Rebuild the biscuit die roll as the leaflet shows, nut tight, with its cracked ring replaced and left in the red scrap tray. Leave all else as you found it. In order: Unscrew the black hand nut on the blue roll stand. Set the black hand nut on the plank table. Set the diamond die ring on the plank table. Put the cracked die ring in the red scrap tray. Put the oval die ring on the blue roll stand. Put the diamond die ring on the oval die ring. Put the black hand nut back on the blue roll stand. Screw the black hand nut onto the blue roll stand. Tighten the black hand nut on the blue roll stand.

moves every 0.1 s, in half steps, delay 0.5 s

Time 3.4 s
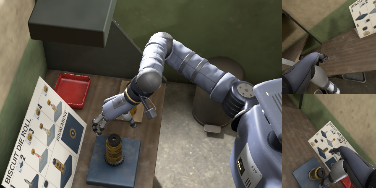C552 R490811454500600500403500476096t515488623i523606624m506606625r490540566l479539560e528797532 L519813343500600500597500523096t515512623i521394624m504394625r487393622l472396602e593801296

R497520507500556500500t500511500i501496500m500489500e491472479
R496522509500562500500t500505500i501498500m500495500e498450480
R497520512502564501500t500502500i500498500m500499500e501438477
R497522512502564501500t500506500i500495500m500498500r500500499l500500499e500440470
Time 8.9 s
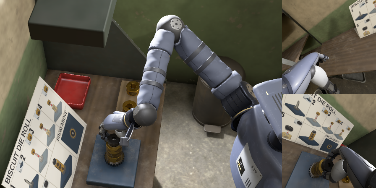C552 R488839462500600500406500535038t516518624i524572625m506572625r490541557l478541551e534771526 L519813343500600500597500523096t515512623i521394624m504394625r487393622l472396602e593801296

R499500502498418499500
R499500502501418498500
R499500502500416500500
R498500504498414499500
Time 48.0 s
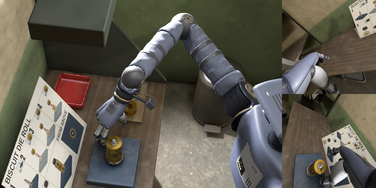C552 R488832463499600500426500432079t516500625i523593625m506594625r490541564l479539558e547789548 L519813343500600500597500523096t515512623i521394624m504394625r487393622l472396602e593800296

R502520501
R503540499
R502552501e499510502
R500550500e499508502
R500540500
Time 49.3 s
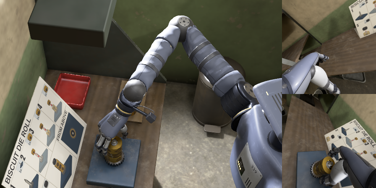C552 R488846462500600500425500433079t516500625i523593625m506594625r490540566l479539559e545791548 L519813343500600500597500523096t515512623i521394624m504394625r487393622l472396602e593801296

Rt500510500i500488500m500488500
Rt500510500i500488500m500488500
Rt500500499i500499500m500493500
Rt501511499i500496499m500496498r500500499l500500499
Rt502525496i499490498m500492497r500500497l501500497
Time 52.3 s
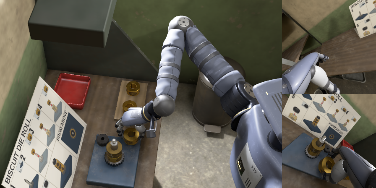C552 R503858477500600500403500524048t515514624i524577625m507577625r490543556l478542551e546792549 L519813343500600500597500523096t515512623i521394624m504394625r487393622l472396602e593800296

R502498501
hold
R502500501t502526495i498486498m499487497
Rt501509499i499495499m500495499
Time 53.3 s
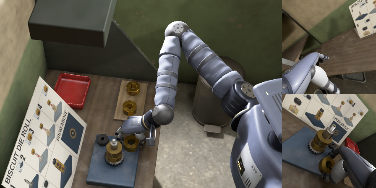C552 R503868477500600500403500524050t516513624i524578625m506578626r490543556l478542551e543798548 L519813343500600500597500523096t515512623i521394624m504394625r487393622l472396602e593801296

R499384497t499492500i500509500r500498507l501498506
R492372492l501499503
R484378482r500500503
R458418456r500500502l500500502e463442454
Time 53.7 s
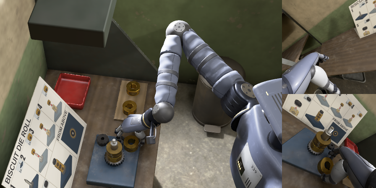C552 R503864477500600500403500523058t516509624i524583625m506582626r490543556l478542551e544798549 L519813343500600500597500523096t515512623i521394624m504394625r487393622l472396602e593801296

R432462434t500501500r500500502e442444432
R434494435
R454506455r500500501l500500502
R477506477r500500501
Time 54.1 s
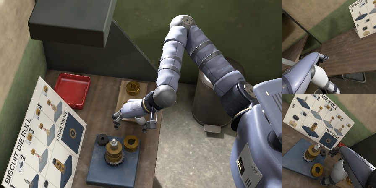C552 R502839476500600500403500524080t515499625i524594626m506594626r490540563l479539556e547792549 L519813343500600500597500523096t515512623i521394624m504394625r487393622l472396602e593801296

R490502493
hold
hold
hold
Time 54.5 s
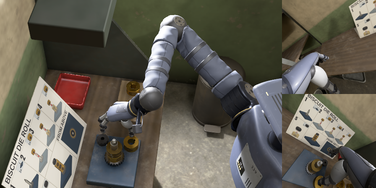C552 R491831465501600500403501524079t515500625i524594626m506594626r490541565l478539558e538781538 L519813343500600500597500524096t515512623i521394624m504394625r487393622l472396602e593801296

hold
R502522501
R503546499
R501560498
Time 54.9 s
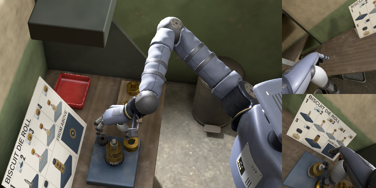C552 R488832462500600500403500524079t515500625i524594626m506594626r490541566l478539560e535781534 L519813343500600500597500523096t515512623i521394624m504394625r487393622l472396602e593801296

R500564500e490518498
R500562500
R502554501
R500542500
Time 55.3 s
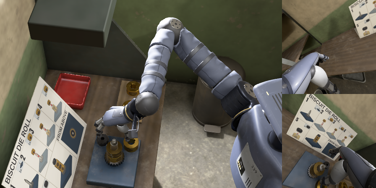C552 R488835462500600500403500524079t515500625i524594626m506594626r490541566l478539560e535781534 L519813343500600500597500523096t515512623i521394624m504394625r487393622l472396602e593801296

R500528500
R500514500
hold
hold
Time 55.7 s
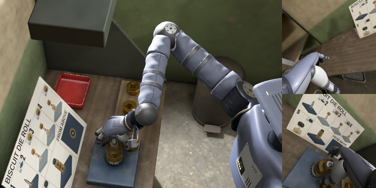C552 R488848462500600500403500524079t515500625i524594626m506594626r490541566l478539560e532786534 L519813343500600500597500523096t515512623i521394624m504394625r487393622l472396602e593800296

Rt500503500i499497500m500496500
R500500500t500511500i499489500m500488500
Rt500511500i500489500
Rt500511500i500489500m500488500
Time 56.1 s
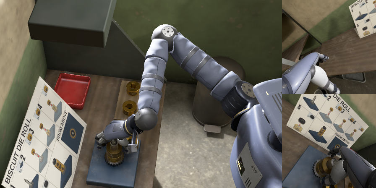C552 R488854462500600500403500524079t515500625i524594626m506594626r490541566l478539560e531789533 L519813343500600500597500523096t515512623i521394624m504394625r487393622l472396602e593800296

Rt500510500i500489500m500488500
Rt500510500i500488500m500488500
Rt501504500i500499500m500498499
Rt501518498i499495499m500493497r500500497l501500498
Rt502530493i498489497m500487495
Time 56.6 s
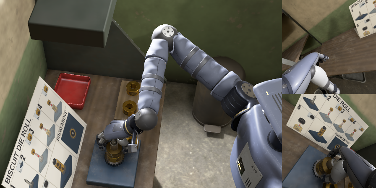C552 R488854462500600500403500524058t515510625i524583626m506583626r490541566l478539560e531789534 L519813343500600500597500523096t515512623i521394624m504394625r487393622l472396602e593800296

Rt502532492i498486497m499485495r500500497l501500497
R500494500t503534491i499482496m499481494r500500497
R500470500r500500497l501500498
R500440500r500500497l500500498
R500424500r500500497l500500498e514466502
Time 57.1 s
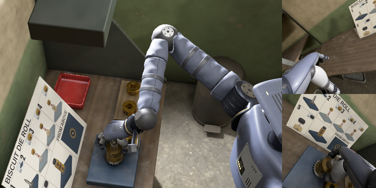C552 R488854462500600500403500524051t515512625i524578626m506578626r490541566l478539559e531789534 L519813343500600500597500523096t515512623i521394624m504394625r487393622l472396602e593800296

R500420500
R499422502r500501497l500501498
R497430512
R489446547500502500500
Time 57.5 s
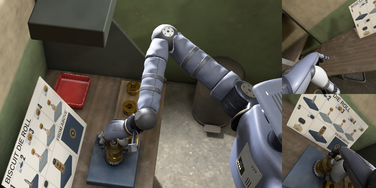C552 R488852462501600500403501524048t515514625i524578625m506578625r490540561l479539556e531788534 L519813343500600500597500523096t515512623i521394624m504394625r487393622l472396602e593800296

R479466585t502534491r499501499l500501499
R469492610e560538569
R462512621e562548565
R456528618i498483497m500482495r500502499l500501499e555552554
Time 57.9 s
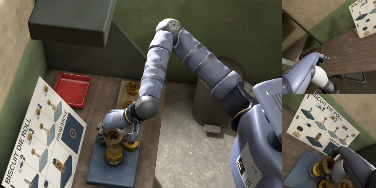C552 R488836462500600500403500524048t515514625i524577625m506577625r490541558l479540553e534782534 L519813343500600500597500523096t515512623i521394624m504394625r487393622l472396602e593800296

R453540612e547550542
R448548608e539544532
R442550606e526532520
R439550602
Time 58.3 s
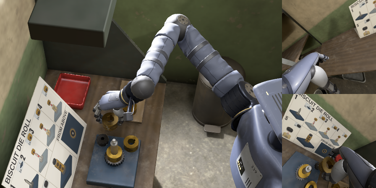C552 R484829477500600500403500524048t515514625i524577625m506577625r490542557l478541552e543786545 L519813343500600500597500523096t515512623i521394624m504394625r487393622l472396602e593800296

R435550598
R429550596
R426548593
R425546585
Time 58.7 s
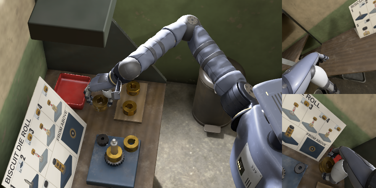C552 R473838502501600500403501524048t515514625i524577625m506578626r490543556l478542551e553797554 L519813343500600500597500523096t515512623i521394624m504394625r487393622l472396602e593801296

R427542575e455494472
R440530555
R457518536
R476508516
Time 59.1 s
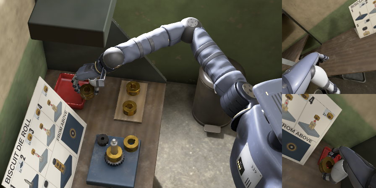C552 R459849524501600500403501524048t515514625i524577625m506578626r490544556l478542551e554801555 L519813343500600500597500523096t515512623i521394624m504394625r487393622l472396602e593801296

R490500504
hold
hold
hold
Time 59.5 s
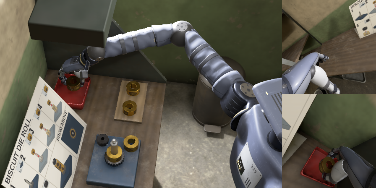C552 R444859541501600500403501524048t515514625i524577625m506578626r490544556l478542551e546800550 L519813343500600500597500523096t515512623i521394624m504394625r487393622l472396602e593800296

hold
R501494498
hold
R502492496
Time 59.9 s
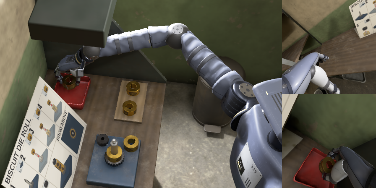C552 R441861543501600500403501524048t515514625i524577625m506578626r490544556l478542551e543801548 L519813343500600500597500523096t515512623i521394624m504394625r487393622l472396602e593801296

hold
hold
hold
R502518501
R502540501
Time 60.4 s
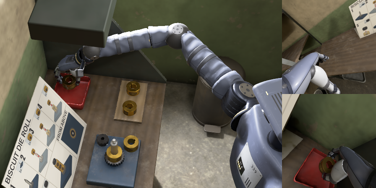C552 R441861543500600500403500524048t515514625i524577625m506578626r490544556l478542551e543801548 L519813343500600500597500523096t515512623i521394624m504394625r487393622l472396602e593801296

R502552501
R500548500
R500536500
R501522498
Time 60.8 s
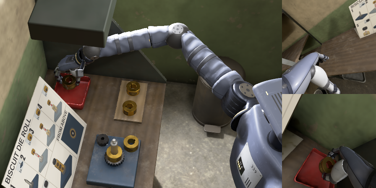C552 R441861543500600500403500524048t515514625i524577625m506578626r490544556l478542551e543801548 L519813343500600500597500523096t515512623i521394624m504394625r487393622l472396602e593801296

R501508498
hold
hold
hold
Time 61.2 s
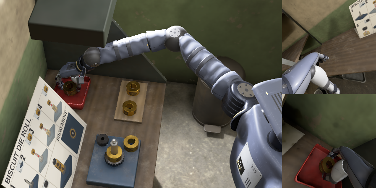C552 R441872543500600500403500525048t515514625i524577625m506578626r490544556l478542551e542804548 L519813343500600500597500523096t515512623i521394624m504394625r487393622l472396602e593801296

hold
R502498501
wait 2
R502500501500498500500t501518497i499491499m500490498
Rt500499500i500499500m500499500
R502500501500498500500t500499500i500501500m500501500
R500496500500498500500t500498500i500503500m500503500
R500476500500500500500t500497500i500504500m500504500e502488501
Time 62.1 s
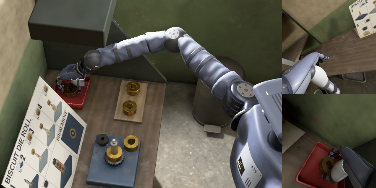C552 R441874543500600500403500524048t515514625i524578625m506578626r490544556l478542551e542805547 L519813343500600500597500523096t515512623i521394624m504394625r487393622l472396602e593801296

R504448500500502500500t500493500i500507500m500507500r500499502l500499501e510480507
R526428500t500487500i500514500m500514500r500498506l501498505e534482523
R553422503500498500500t500490500i499511500m500511500r500499504l500499503e562488539
R586446506500494500500m500506499r500497504l501498505
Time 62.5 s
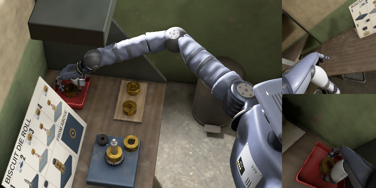C552 R441874543500600500403500523052t515512625i524579625m506579626r490544556l478542551e542805547 L519813343500600500597500523096t515512623i521394624m504394625r487393622l472396602e593801296

R612476506500490500500t500499500r500498504l501499504
R626496505499490497500t500501500r500499505
R627500504499490497500
R627500504499490497500l500500501
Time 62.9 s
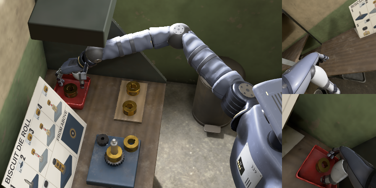C552 R444863543500600500403500524074t515502625i524591626m506591626r490542560l478540554e545802550 L519813343500600500597500523096t515512623i521394624m504394625r487393622l472396602e593800296

R626500505499490497500
R621500506501490498500e617566502
R611500504501490498500
R586500502498492499500
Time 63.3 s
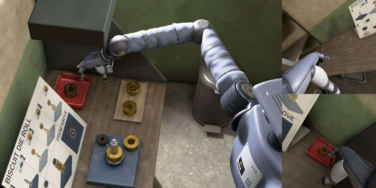C552 R468857544500600500402500518079t515499625i523594626m506594625r490540565l479539558e567808561 L519813343500600500597500523096t515512623i521394624m504394625r487393622l472396602e593801296

R559502503499494497500
R532502502
R513500501
hold
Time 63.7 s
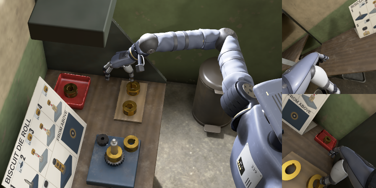C552 R494857546499600500401499511079t515500625i523594626m506594625r490540566l479539559e592821565 L519813343500600500597500523096t515512623i521394624m504394625r487393622l472396602e593801296

hold
hold
R501516498
R501532498e508508497
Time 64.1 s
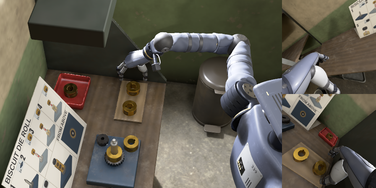C552 R504857546500600500400500508079t515500625i523594626m506594625r490540566l479539559e605827563 L519813343500600500597500523096t515512623i521394624m504394625r487393622l472396602e593801296

R501542498e510514496
R501544498
R503544499
R502538501
R500530500
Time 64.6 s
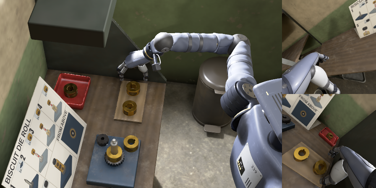C552 R505858546500600500400500507079t515500625i523594626m506594625r490540566l479539559e605827563 L519813343500600500597500523096t515512623i521394624m504394625r487393622l472396602e593801296

R500520500
R500510500
hold
hold
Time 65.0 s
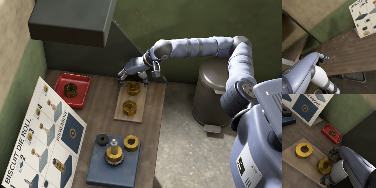C552 R505867546500600500400500507079t515500625i523594626m506594625r490540566l479539559e607828562 L519813343500600500597500523096t515512623i521394624m504394625r487393622l472396602e593801296

R500498500500498500500t500502500i500497500m500496500
Rt500510500i500489500m500488500
R500500500t500510500i500489500m500488500
Rt500510500i500489500m500488500
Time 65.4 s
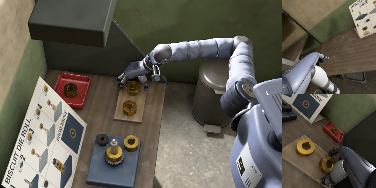C552 R505872546500600500400500507079t515500625i523594626m506594625r490540566l479539559e607828562 L519813343500600500597500523096t515512623i521394624m504394625r487393622l472396602e593801296

Rt500509500i500489500m500488500
R500500500500502500500t500509500i501500500m500501500
Rt500499500i500500499m500500499
Rt501511498i499495499m500494498r500500499l500500499
Rt502523496i499486498m500487497r500500497l500500497
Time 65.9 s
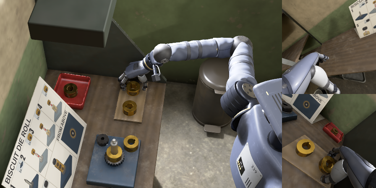C552 R505872546500600500400500507061t515508625i523585626m506584625r490540566l479539559e607828562 L519813343500600500597500523096t515512623i521394624m504394625r487393622l472396602e593801296

Rt503532492i499483497m500484496l501500497
Rr500500497
Rt503533492i498482497m499482496r500500497l501501498
Rl501501498
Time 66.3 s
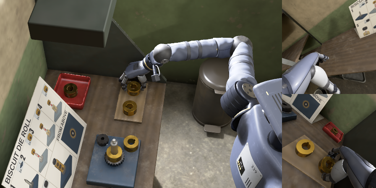C552 R505872546500600500400500507052t515513625i524581625m506580625r490540566l479539559e607828562 L519813343500600500597500523096t515512623i521394624m504394625r487393622l472396602e593801296

Rr500500497l500500498
Rm500483495l500500498
Rt503534491r500501497l500500498
hold
